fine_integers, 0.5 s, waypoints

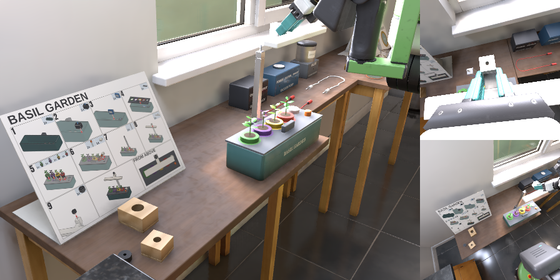R 678 -244 367, 62 -19 -76, -29 -96 0, 29. Base. Camera 423 976 604, 33 -83 -44, -93 -38 2
67837,-24407,36749,28276,-4206,10433,2912,0,0,0

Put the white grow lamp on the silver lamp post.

70646,-18888,35469,28324,-4217,10388,1538,9,-19,2
